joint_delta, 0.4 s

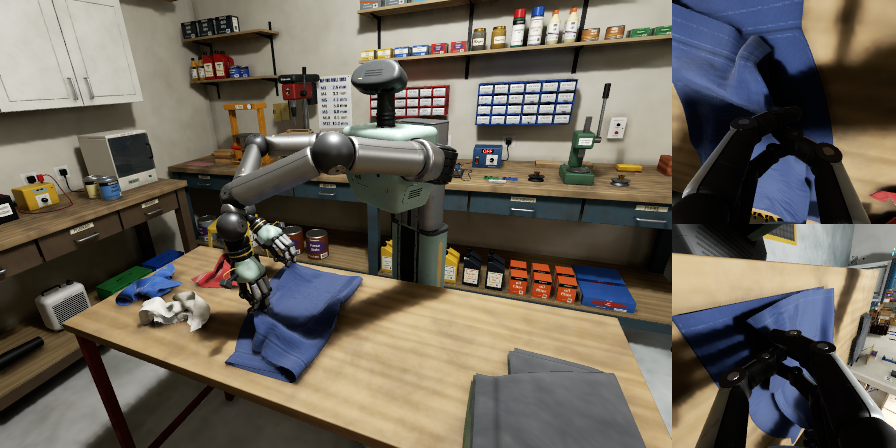R joints 96 45 -116 107 -44 37 36, 419 -79 907, -38 60 -70, -38 59 71, 0, tips 0 -7 145, 23 -7 144, 0 9 149, -23 -6 144. L joints 107 3 -130 65 -72 31 -89, 614 114 912, -9 15 -98, 52 -84 -17, 0, tips 0 -5 140, 23 9 140, 0 -17 150, -23 9 140. Torso joints 717. Base. Camera 850 921 1463, -49 -79 -37, -84 55 -5

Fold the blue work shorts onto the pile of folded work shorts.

R500510480464486525450501t500513493i500501500m500486495r500500500 L466446478415506529481500t500485490i500500500m500527489r500500500 B500500500
